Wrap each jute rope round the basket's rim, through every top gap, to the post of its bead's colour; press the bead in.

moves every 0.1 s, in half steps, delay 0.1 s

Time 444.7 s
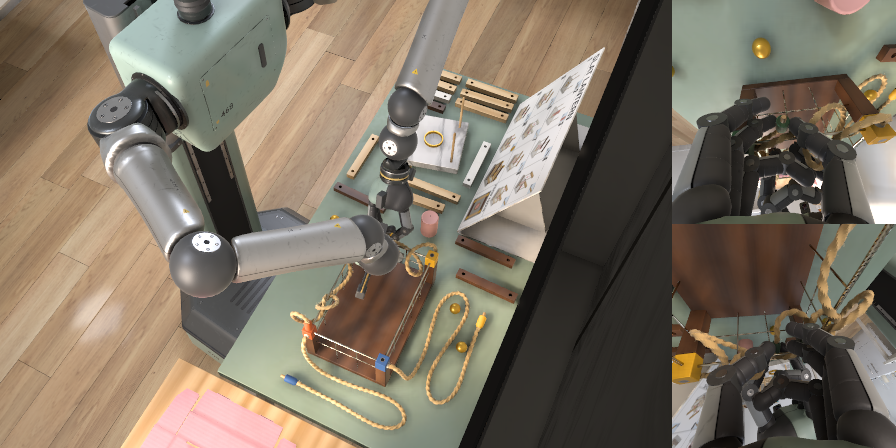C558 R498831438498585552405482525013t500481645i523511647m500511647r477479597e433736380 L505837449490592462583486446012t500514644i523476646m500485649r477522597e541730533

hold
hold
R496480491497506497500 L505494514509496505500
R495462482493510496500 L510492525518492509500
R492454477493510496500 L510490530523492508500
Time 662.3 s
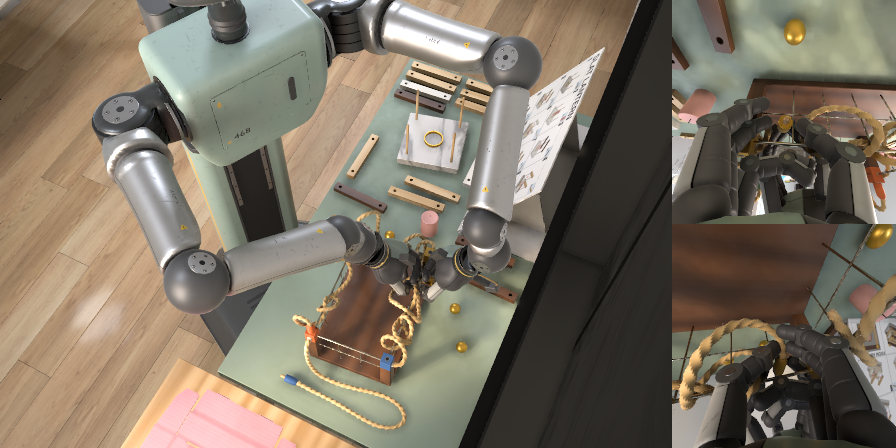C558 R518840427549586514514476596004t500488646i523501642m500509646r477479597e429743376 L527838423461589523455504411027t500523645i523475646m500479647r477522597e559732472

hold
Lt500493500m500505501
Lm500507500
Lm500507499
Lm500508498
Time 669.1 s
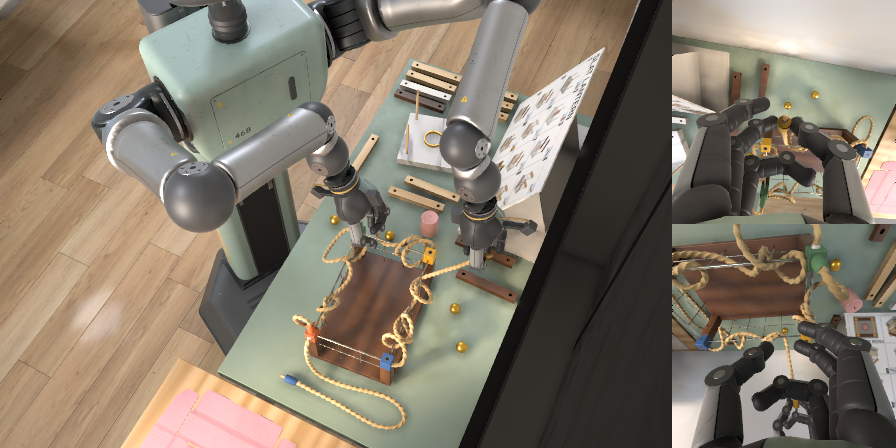C558 R499808434535593485538500592023t500479645i523524646m500519647r477479597e436708391 L551802416516598493462500408011t500515645i523475646m500486647r477522597e557704488

L508476502497500495500
L506478500497500495500
L502484501
hold
L498498501
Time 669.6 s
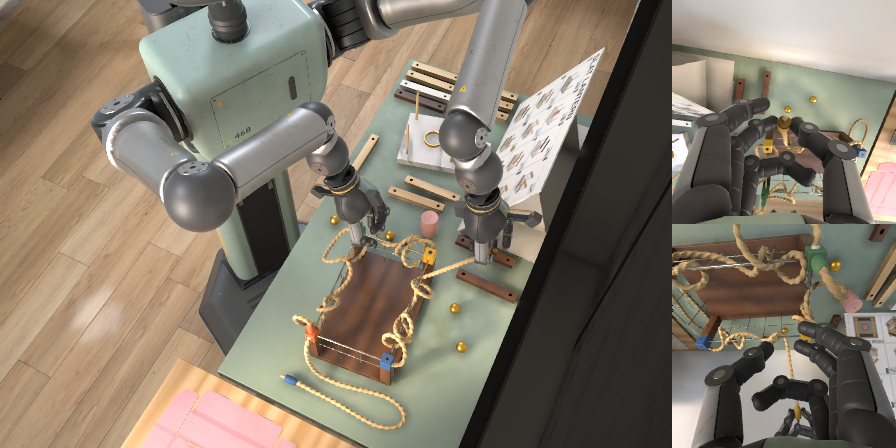C558 R499808434535593485538500592023t500479645i523524646m500519647r477479597e436708391 L552797416519598492462500408011t500515645i523475646m500486647r477522597e556702490

hold
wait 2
R490480485501504498500 L468500510509496521500
R480464468499508496500 L441502519516492542500
R476458458497510495500e448472486 L430504522517490550500
R476462460497512495500 L430506522519490551500e515530498
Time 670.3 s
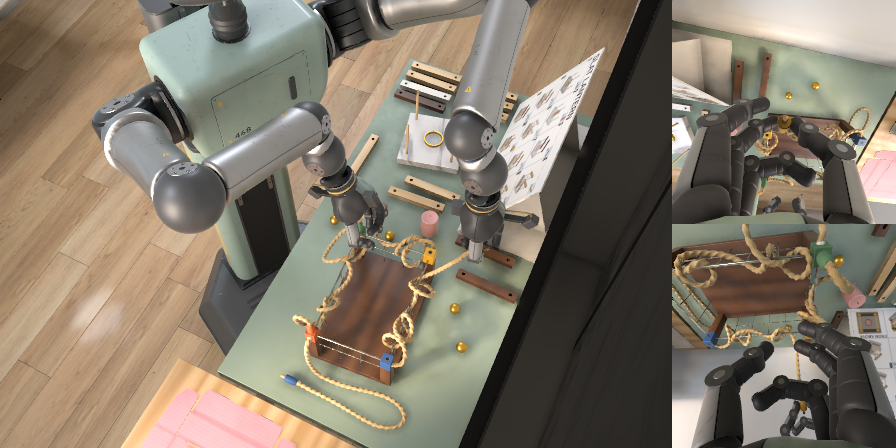C558 R497804431536592484541500591023t500479645i523524646m500519647r477479597e432706389 L546798419504600498465500406011t500515645i523475646m500486647r477522597e557704490

R476470460497512495500 L431510525518490555500e519538497
R477480463497510495500 L435516524516490556500e527550501
R483486470499508496500 L442526523516488556500
R487490478499506498500 L446534523516488556500
L453540520512488553500
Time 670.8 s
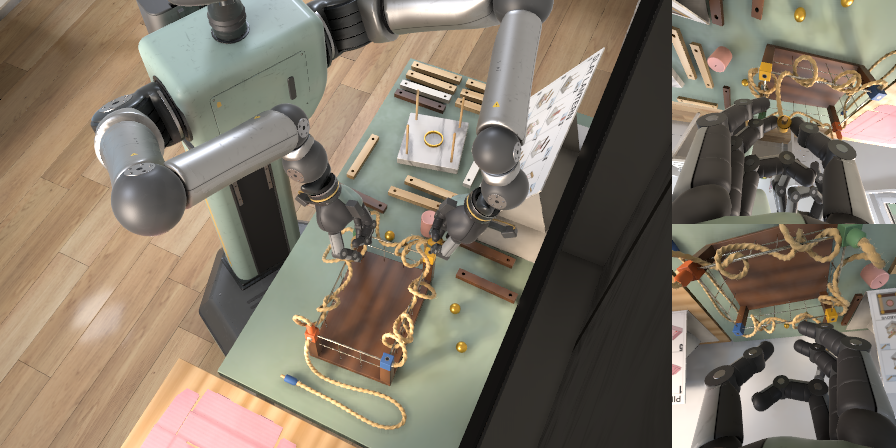C558 R491797420538590479550499587023t500479645i523524646m500519647r477479597e419701386 L526803426451586512476500403011t500515645i523475646m500486647r477522597e565720491

R496498499 L460540518510488548500
L476524510504492530500
L491508504501498511500
hold
hold
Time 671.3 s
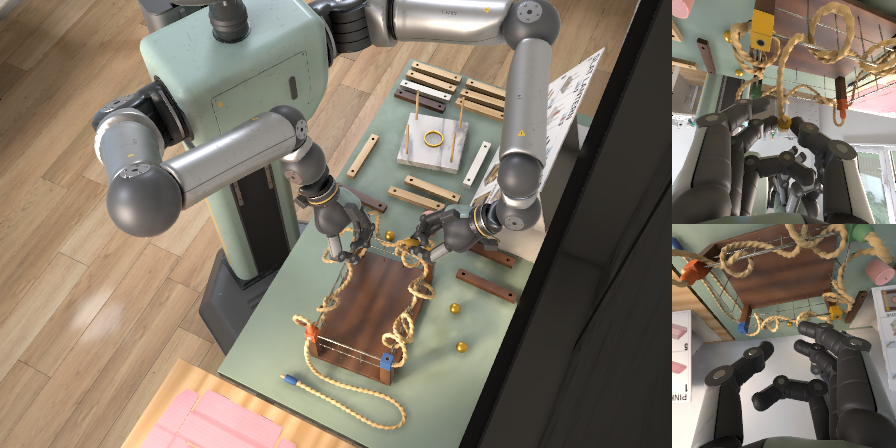C558 R491797419538590478550500586023t500479645i523524646m500519647r477479597e419701386 L519809428428568513482500402011t500515645i523475646m500486647r477522597e569731493

hold
hold
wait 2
L498498499
hold
L498500501
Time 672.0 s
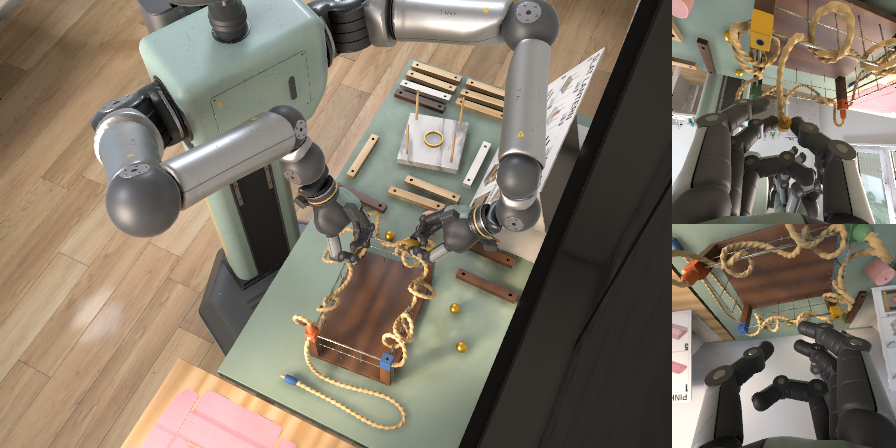C558 R491797419538590478550500586023t500479645i523524646m500519647r477479597e419701386 L519809428428568513482500402011t500515645i523475646m500486647r477522597e569731493

hold
R508502508498494493500
R527510524495484482500
R542518534490476475500
R547520540489472472500
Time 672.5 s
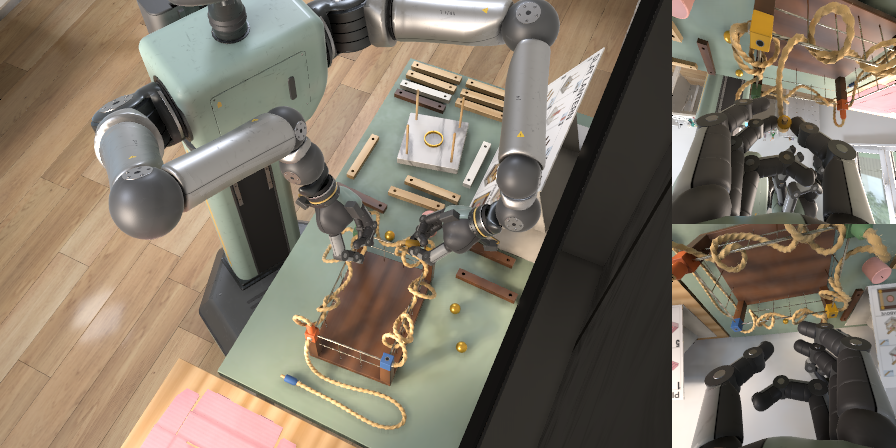C558 R494798421544587478546499589023t500479645i523524646m500519647r477479597e421703385 L519810428428568513482500402011t500515645i523475646m500486647r477522597e569731493

R547520540489472472500
R546518537489472472500e526548488
R534512528492478477500e515540490
R515506512495490488500e505524491
hold
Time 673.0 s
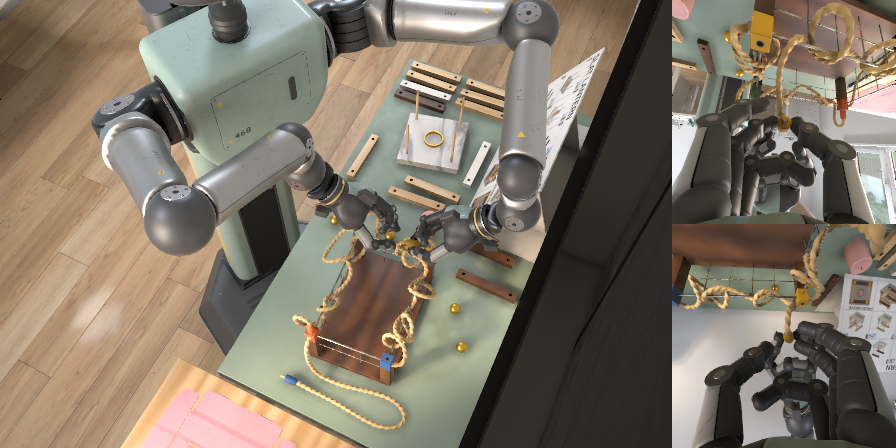C558 R507803430568572484523500597023t500479645i523524646m500519647r477479597e429713384 L519810428428568513482500402011t500515645i523475646m500486647r477522597e569731493

hold
hold
hold
R502510501
R508522500
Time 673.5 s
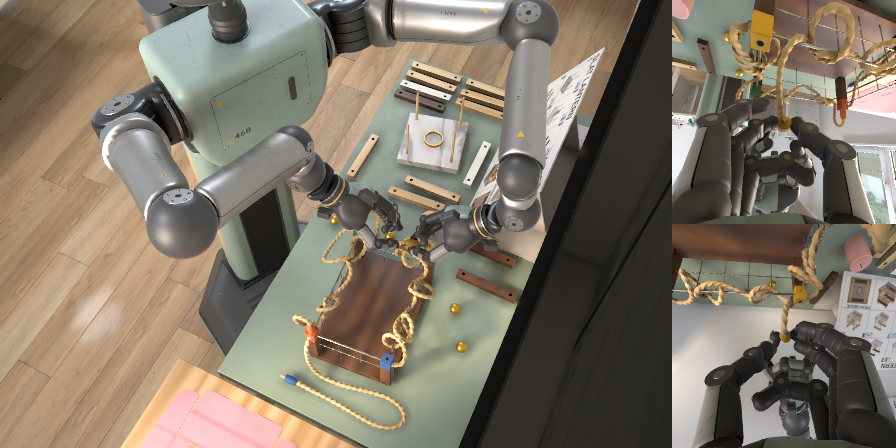C558 R508803431569571485522500598023t500479645i523524646m500519647r477479597e430713384 L519810428428568513482500402011t500515645i523475646m500486647r477522597e569731493

R513526499
R511524499
R504516499
R500504500501498498500
hold
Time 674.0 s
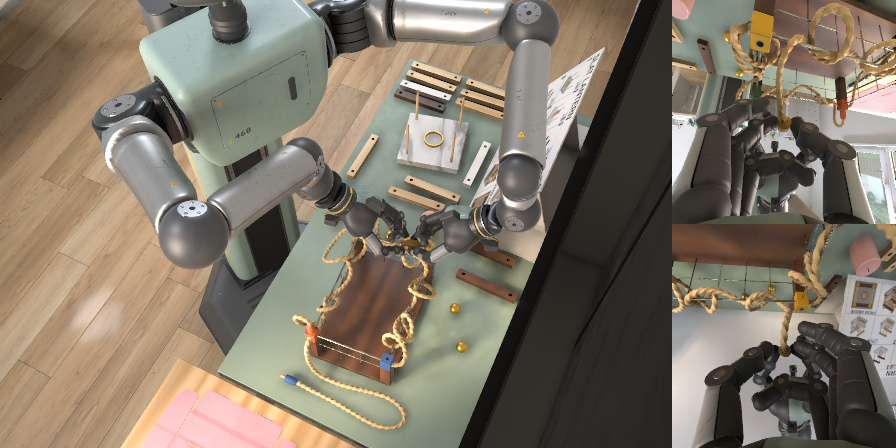C558 R511809430569571485522500598023t500479645i523524646m500519647r477479597e432719383 L519810428428568513482500402011t500515645i523475646m500486647r477522597e569731493

R496498501500500500500
hold
hold
Rt500509500m500491500
Rt500511500m500486498
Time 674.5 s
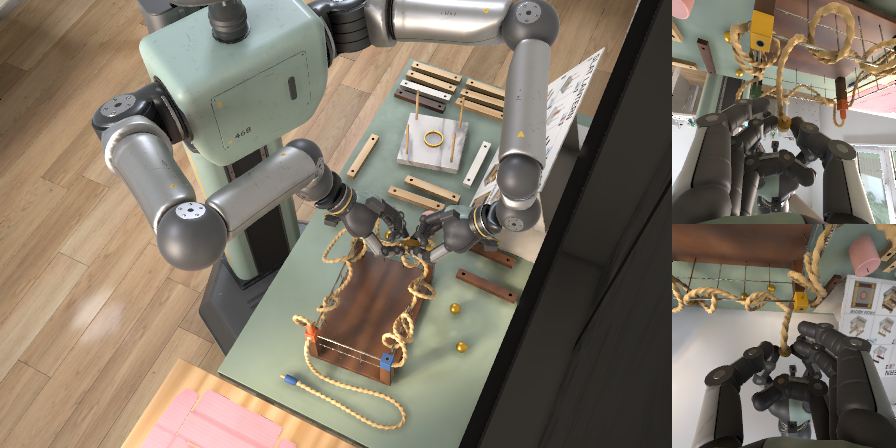C558 R511809430569571485521500598020t500480645i523524646m500518647r477479597e432720382 L519810428428568513482500402011t500515645i523475646m500486647r477522597e569731493

Rm500486497
hold
hold
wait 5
Lt500508500m500494500
Lt500509499m500495499
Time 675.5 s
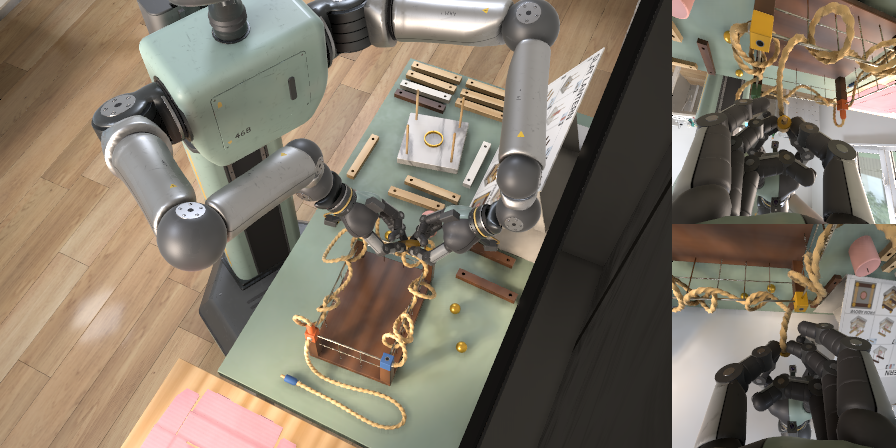C558 R511809430569571485521500598003t500488645i523524646m500509646r477479597e432720382 L519810428428568513482500402011t500515645i523475646m500486647r477522597e569731493

Lm500495499
Lt500506499m500495499
Lt500501500m500498500
Lt500499500
Lt500498500
hold
Lt500498500
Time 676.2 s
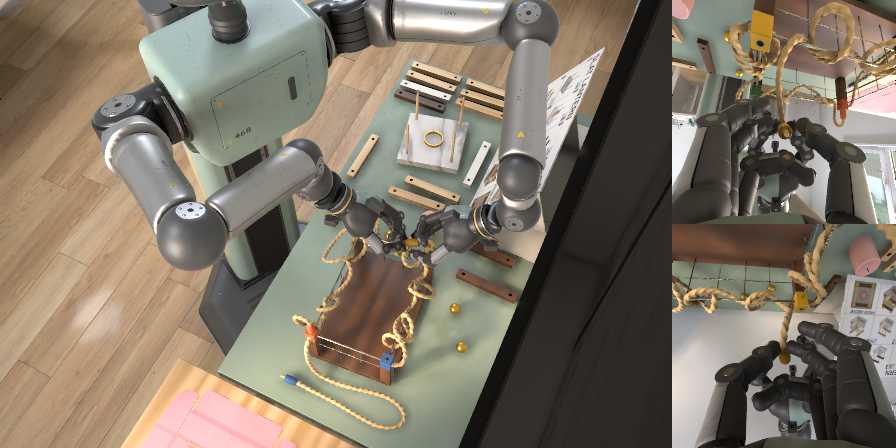C558 R511809430569571485521500598003t500488645i523524646m500509646r477479597e432720382 L519810428428568513482500402025t500522644i523475646m500480647r477522597e569731493

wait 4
L496496501
hold
hold
hold
R493498502498498499500 L521482498496498478500
R491498504492494500500 L545470494493494457500
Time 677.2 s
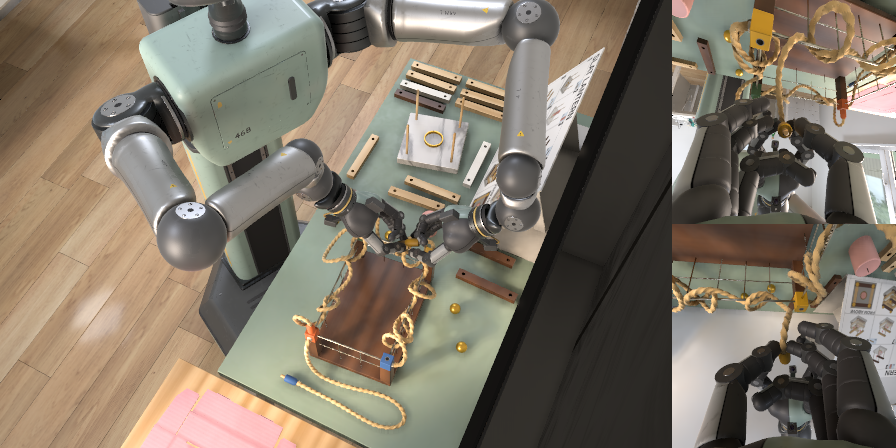C558 R511809430569571485521500598003t500488645i523524646m500509646r477479597e432720382 L519809428428568513482500402023t500521644i523475646m500480647r477522597e569731493

R493498504470474502500 L560480502493492450500
R497500503446452506500e511484513 L563504511496490455500
R504502501433442509500 L562518515496490464500
R508502502431442508500 L551524518497492472500
R508504502429444508500e527480528 L540528521500492479500
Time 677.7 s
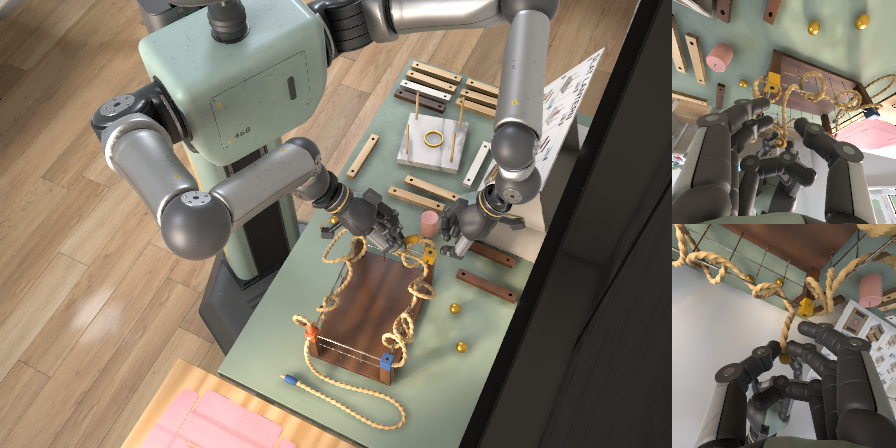C558 R510809431571568483491534594003t500488645i523524646m500509646r477479597e435716386 L535808429458591504489500401023t500521644i523475646m500480647r477522597e568721499

R510502503429446509500 L530528521500492485500
R512502503428444511500 L523528521499494489500
R513502504428446511500 L518524517498496493500
R515504504428448511500e535476547 L508512508499498496500
R519504505426448513500
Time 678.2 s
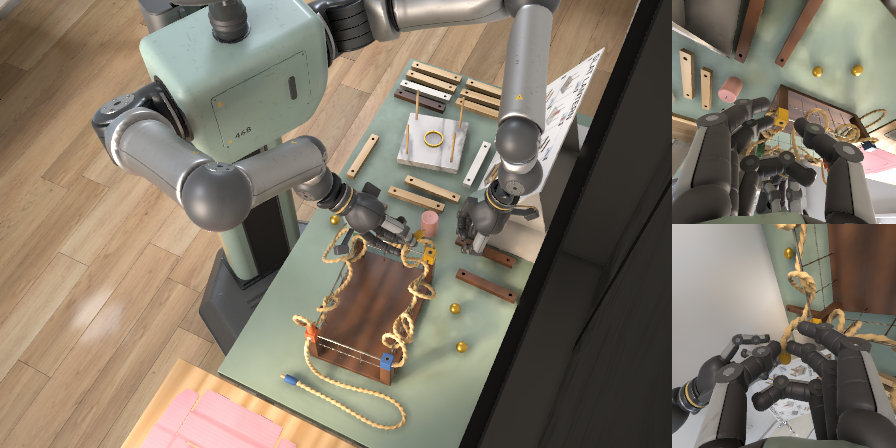C558 R514811431576562478448577538003t500488645i523524646m500509646r477479597e443711395 L545816434470595501496500400023t500521644i523475646m500480647r477522597e570723505

R519504505426450513500e532498536
R519506505426452513500e524522511 Le497494495
R519508505423452514500e519542493
R519506507423454514500e517554484
R519506507423456516500e516558486
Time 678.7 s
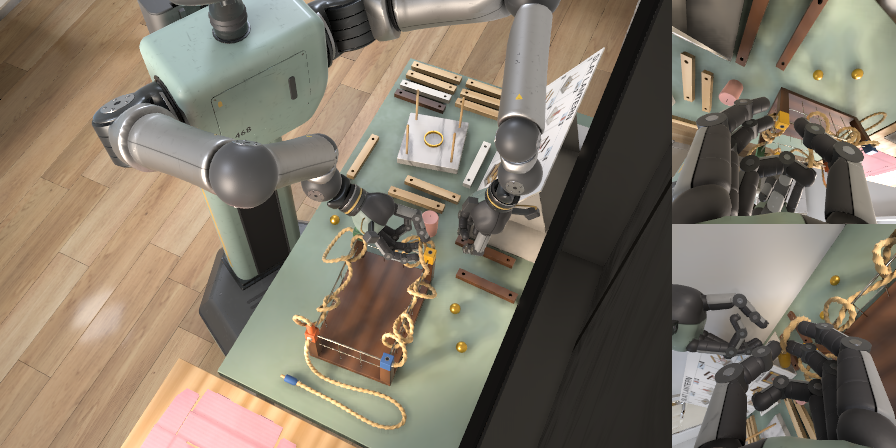C558 R521813432580555474440567456003t500488645i523524646m500509646r477479597e451712402 L545817434471596501496500400023t500521644i523475646m500480647r477522597e570722505

R518508509423458516500e515554490 L498498501
R518508511423458516500e512548493
R516506509427460515500e509534496
R509502505454474510500e505518497
hold
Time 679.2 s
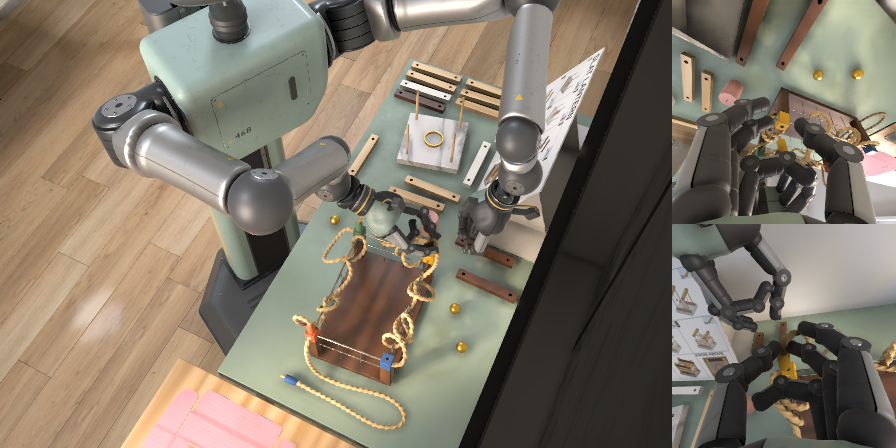C558 R527815434583548471463508407003t500488645i523524646m500509646r477479597e455726400 L545817434471596501496500400023t500521644i523475646m500480647r477522597e570722505

R496498501498498499500
hold
hold
hold
hold
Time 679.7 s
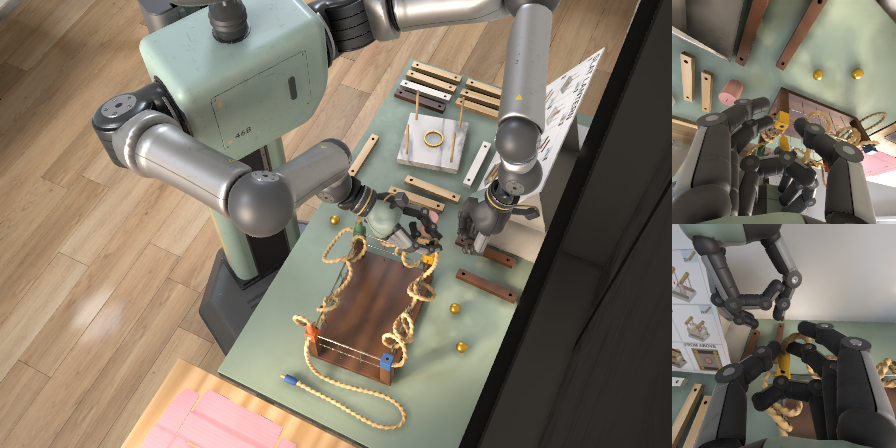C558 R527815434584547471467500406003t500488645i523524646m500509646r477479597e455726400 L545817434471596501496500400023t500521644i523475646m500480647r477522597e570722505

R495498503
R495496505
hold
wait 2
R496512505497500495500e502530492
R498522508496500491500e507550489
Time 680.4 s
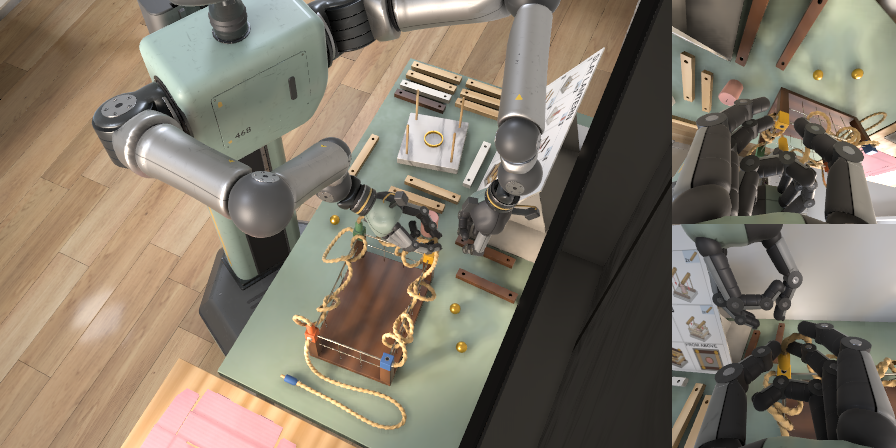C558 R527815434584547471467500406003t500488645i523524646m500509646r477479597e455726400 L545817434471596501496500400023t500521644i523475646m500480647r477522597e570722505

R498516506496500491500e507536496
hold
hold
hold
hold
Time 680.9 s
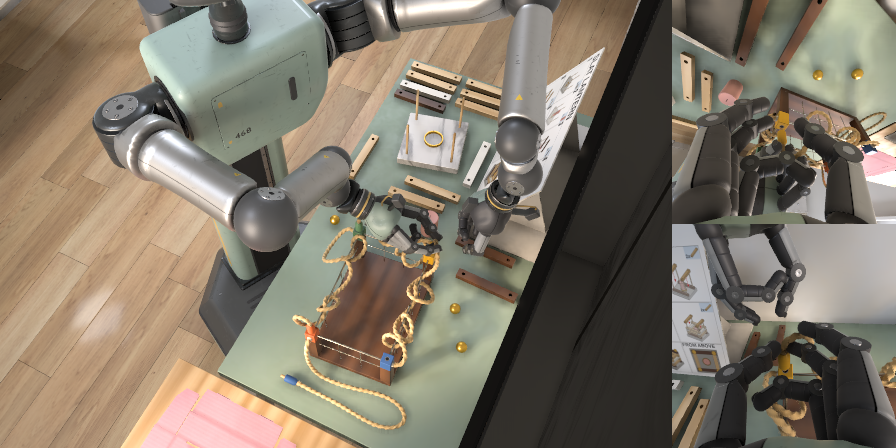C558 R527818435586542470467500406003t500488645i523524646m500509646r477479597e455734398 L545817434471596501496500400023t500521644i523475646m500480647r477522597e570722505

hold
R496502501
R496506499
R496508501e501496502
R495506503e499502498
hold
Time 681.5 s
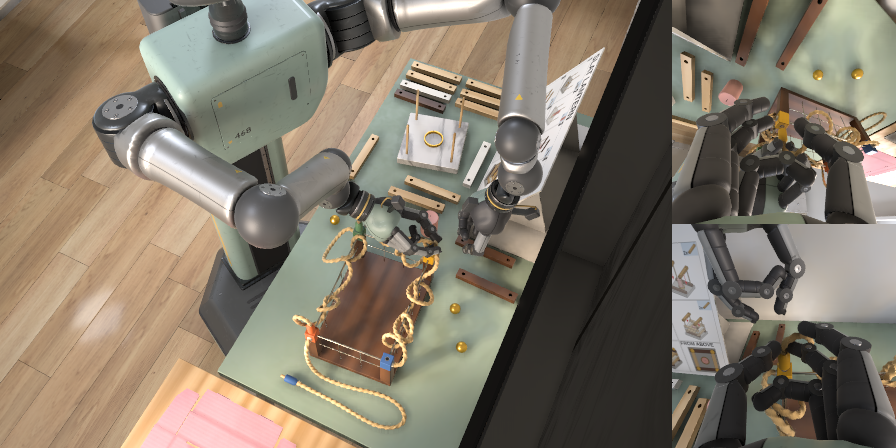C558 R527819435586542470467500405003t500488645i523524646m500509646r477479597e456734398 L545817434471596501496500400023t500521644i523475646m500480647r477522597e570722505

R496500501
hold
hold
R493500504
R488502507
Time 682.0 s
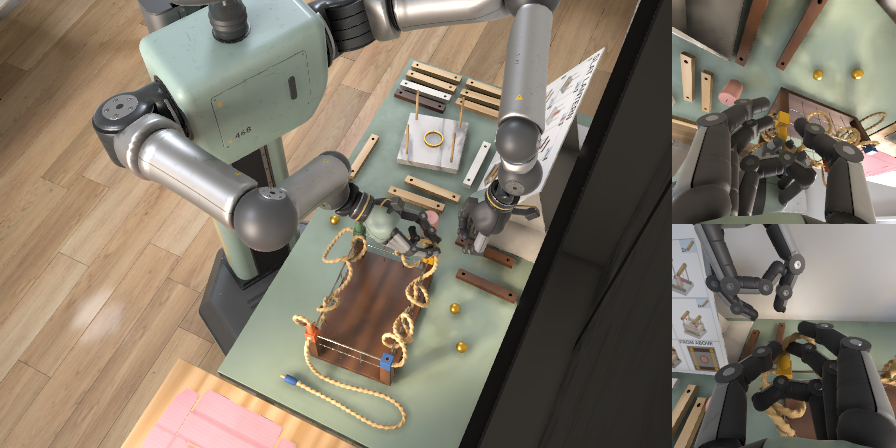C558 R527820435586542470467500405003t500488645i523524646m500509646r477479597e456734398 L545817434471596501496500400023t500521644i523475646m500480647r477522597e570722505

R488504507
R491504504
hold
R495500503t500503499
Rt500505499
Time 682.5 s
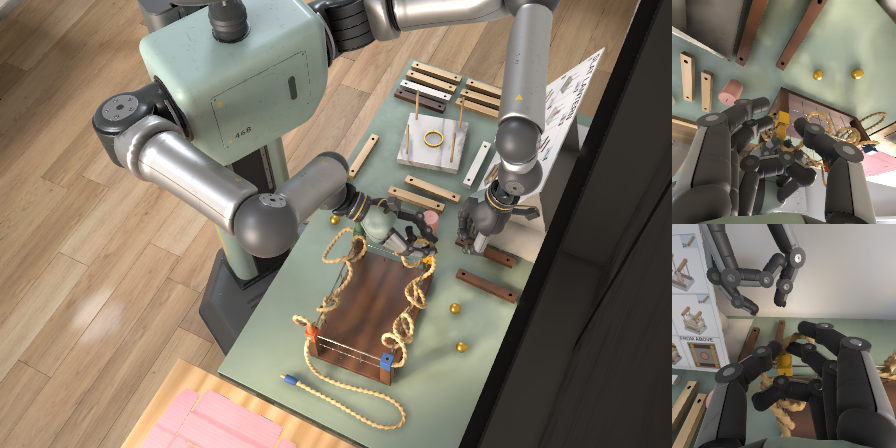C558 R525821435586542470467500405003t500488645i523524646m500509646r477479597e455737397 L545817434471596501496500400023t500521644i523475646m500480647r477522597e570722505

Rt500507499
Rt500498499i500510500m500507500
Rt500493499i500519501
Rt500487498i500519501
Rt500491500i500517500m500503501
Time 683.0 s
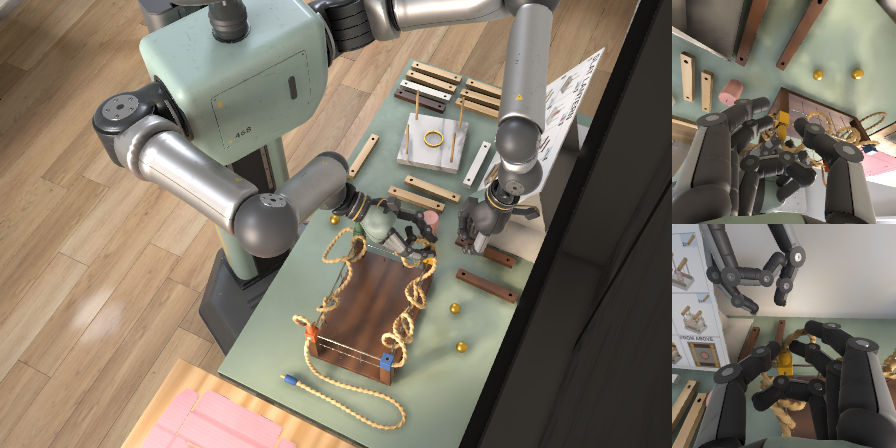C558 R525821435586542470467500405011t500486645i523536647m500514646r477479597e455738397 L545817434471596501496500400023t500521644i523475646m500480647r477522597e570722505

Rt500498500
Rt500503500
Rt500504500
hold
hold
